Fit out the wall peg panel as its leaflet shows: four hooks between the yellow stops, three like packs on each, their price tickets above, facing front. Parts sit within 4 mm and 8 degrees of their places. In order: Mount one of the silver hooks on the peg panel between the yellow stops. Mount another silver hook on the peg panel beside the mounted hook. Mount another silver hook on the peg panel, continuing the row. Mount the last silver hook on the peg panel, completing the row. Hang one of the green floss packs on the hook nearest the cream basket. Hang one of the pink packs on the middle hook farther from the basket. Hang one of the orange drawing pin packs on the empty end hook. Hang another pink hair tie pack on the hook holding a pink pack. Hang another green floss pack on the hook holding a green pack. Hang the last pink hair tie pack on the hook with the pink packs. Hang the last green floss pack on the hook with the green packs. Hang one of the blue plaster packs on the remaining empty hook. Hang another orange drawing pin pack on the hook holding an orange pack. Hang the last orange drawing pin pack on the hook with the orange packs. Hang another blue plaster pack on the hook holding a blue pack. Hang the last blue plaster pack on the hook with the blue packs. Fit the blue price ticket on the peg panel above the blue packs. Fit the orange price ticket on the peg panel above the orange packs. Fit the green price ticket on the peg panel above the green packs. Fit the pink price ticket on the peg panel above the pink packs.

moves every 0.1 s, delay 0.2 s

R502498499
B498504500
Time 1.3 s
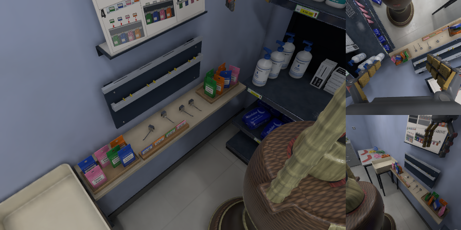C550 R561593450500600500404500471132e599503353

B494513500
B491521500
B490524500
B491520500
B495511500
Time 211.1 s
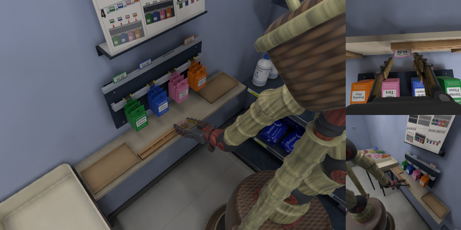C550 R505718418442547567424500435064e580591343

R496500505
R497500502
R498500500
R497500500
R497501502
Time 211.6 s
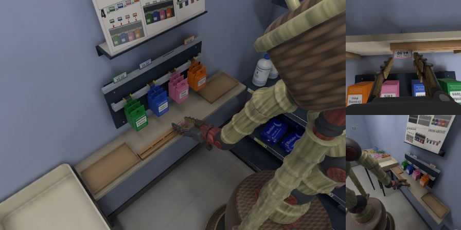C550 R502720421442547566425500434064e576592347

hold
hold
hold
R501498499500500500488
R501498500
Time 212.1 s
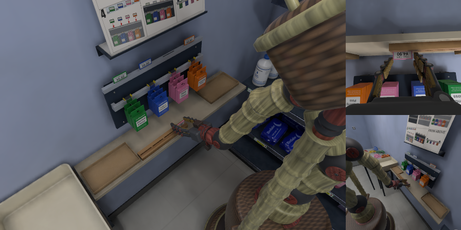C550 R501721422442547566425500434064e575593348

hold
hold
hold
hold
R502499500500500500492
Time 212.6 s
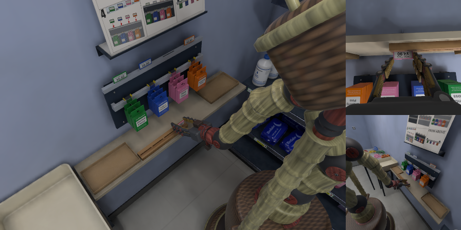C550 R501721422442547566425500434059e575593348

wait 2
R501499499
hold
R501494499
R501485499
R501475500
R502468500
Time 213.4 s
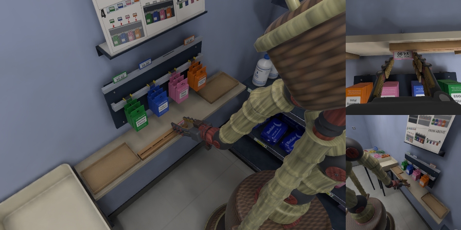C550 R501720422442547566425501434059e575593347

R503462501
R505457501501500501500
R508452502
R510448504501500501500
R511446504501500501500
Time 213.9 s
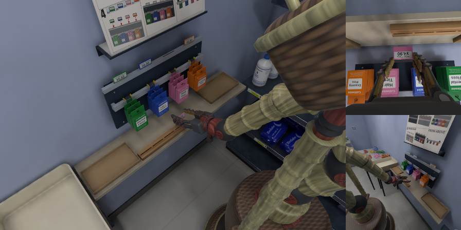C550 R502706422442547566425501434059e590586336

R511445504502501502500
R511445504
R511445505501501502500
R510445506501501502500
R508446508502500502500
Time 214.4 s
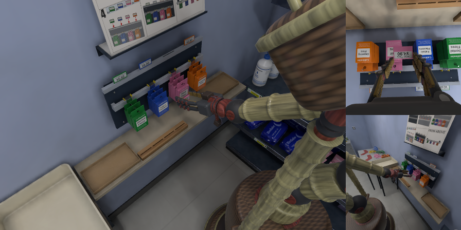C550 R508675424441544568425501434059e610584317

R503448512
R496451518502501502500
R488458525
R482466529
R479473531502500502500
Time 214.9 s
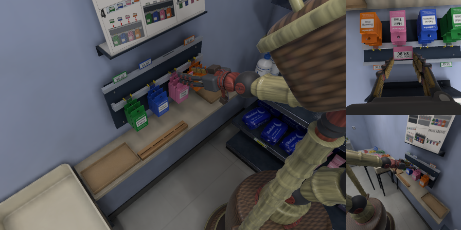C550 R510647430440541569424500435059e616585307

R478476530
R477479529
R477484527501500502500
R480491523
R484497517
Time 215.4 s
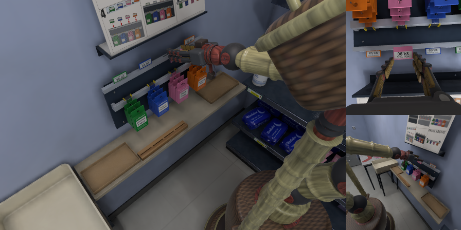C550 R500634445440539570424500435059e605582319

R491500509
R497500502
hold
hold
hold
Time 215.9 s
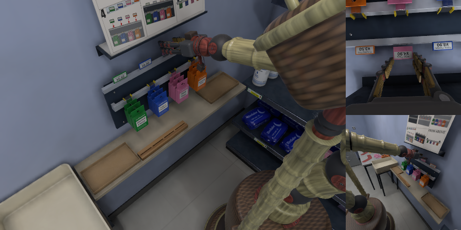C550 R492632456440538570424500435059e598582328

hold
hold
R501500500
hold
hold
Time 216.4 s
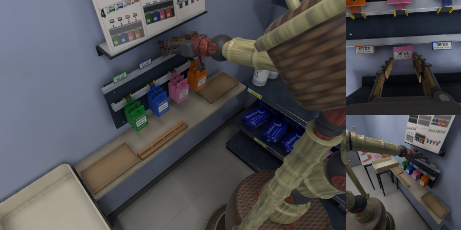C550 R491632456440538571424500435059e598582328

hold
R503502498501500500500
R504505497
R504505497
R503502497
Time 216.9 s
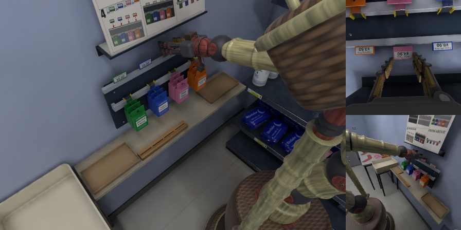C550 R491632456440537571424500435059e598583328

R501500499499500498500
R500501501496500496500
R499501502494500495500
R499501502495500495500
R500501501497500497500
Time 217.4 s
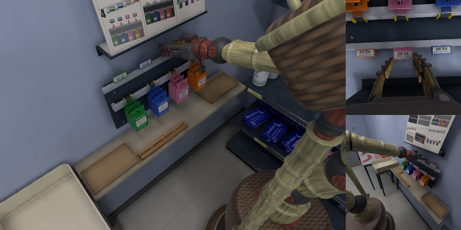C550 R492635455440539570424501435059e598582328

R501503500498501499500
R501502500
R501500500500500500500
hold
hold
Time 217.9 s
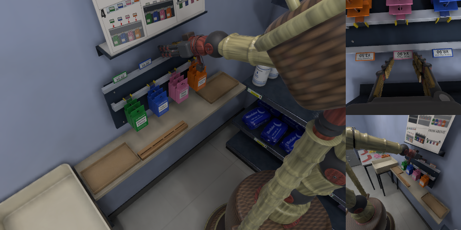C550 R491637456443548567423500436059e596580331

R502498500500500500511
R502499500
hold
R501499499
hold
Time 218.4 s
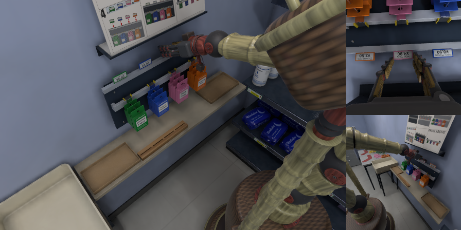C550 R491637456443548567424500435059e596580331

hold
hold
hold
hold
hold
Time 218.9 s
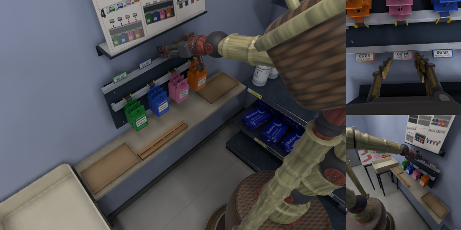C550 R491637456443548567424500435070e596580331

R502498499
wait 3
R507493494
R514489487500500500540
R524487477501500500540
R530491471500500500540
R532494468500500500540
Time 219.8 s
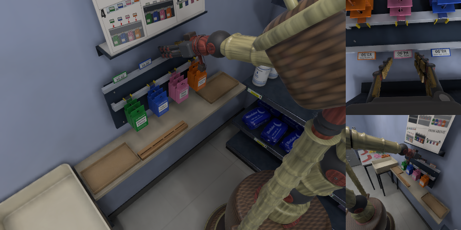C550 R493635454443548567424500435070e598580327

R532498469500500500540
R532499469500500500540
R532499469499500499540
R532499469499500499535
R531499471
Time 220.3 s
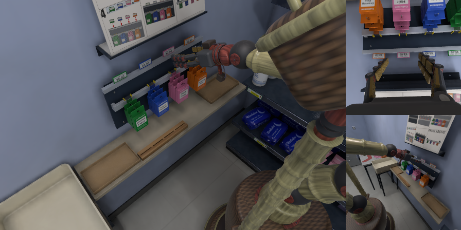C550 R509633436443546568424501435097e614584309

R526500476
R519499483
R510499491
hold
R501499501
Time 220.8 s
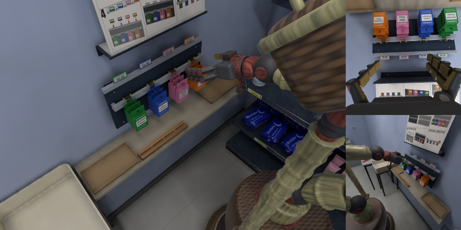C550 R522633421443547568424501435132e626591293

hold
hold
hold
hold
hold
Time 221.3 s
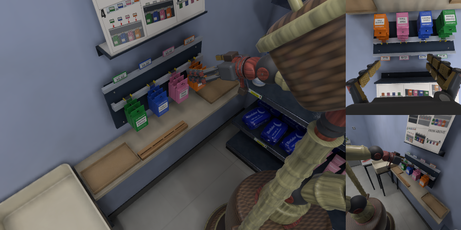C550 R522633421443548567424501435132e626591293

hold
hold
hold
hold
hold
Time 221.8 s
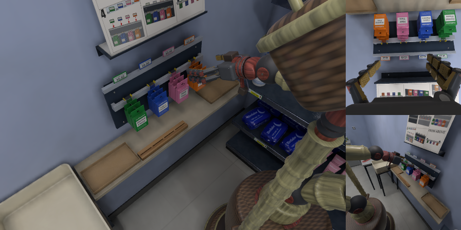C550 R522633421443548567424501435132e626591293

done
